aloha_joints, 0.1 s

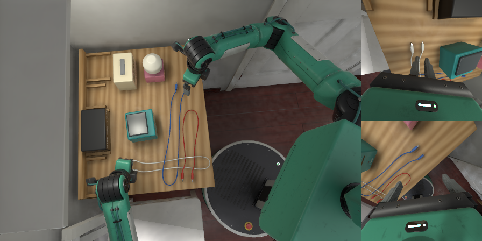R joints 61 37 -51 111 73 -116 62, 540 -187 154, 0 0 -100, 0 -100 0, 110. L joints 53 47 -52 106 73 -88 71, 592 219 89, 14 -27 -95, 36 -88 30, 14. Torso joints 560. Base. Camera 415 134 977, 11 -19 -98, -87 -50 0
[0.933, 0.813, -0.904, 1.852, 1.272, -1.540, 1.247, 0.13, 1.056, 0.638, -0.895, 1.934, 1.280, -2.020, 1.088, 1.00, 0.560, 0.000, 0.000, 0.000]

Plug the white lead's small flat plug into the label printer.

[0.858, 0.821, -0.851, 1.837, 1.242, -1.441, 1.305, 0.13, 1.055, 0.638, -0.895, 1.934, 1.279, -2.019, 1.088, 1.00, 0.561, 0.000, 0.000, 0.000]
